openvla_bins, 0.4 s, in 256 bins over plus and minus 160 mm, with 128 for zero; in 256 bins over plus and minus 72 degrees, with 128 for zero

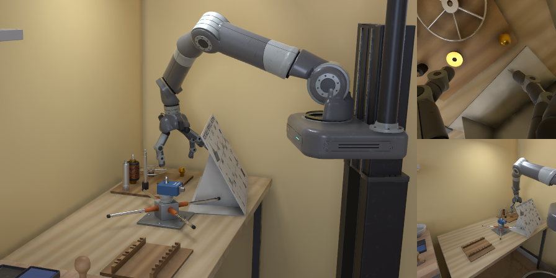R -118 67 2159, 9 95 29, 85 -23 48, 103, tips 0 -68 176, 30 125 157, 0 58 178, -30 125 157. Base. Camera 656, 2 -97 -22

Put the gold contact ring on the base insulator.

116 126 119 126 131 133 122 128 135 128 128 128 128 128 117 119 128 128 128 128 128 128
